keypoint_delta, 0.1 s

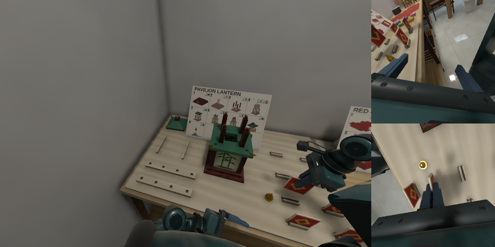R 398 454 246, -18 98 9, 42 0 91, 3. L 153 530 93, 90 39 -21, -41 55 -73, 110. Base. Camera 588, 0 62 79, 100 0 0

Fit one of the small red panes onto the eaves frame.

R477460517503500513504500502 L500500500
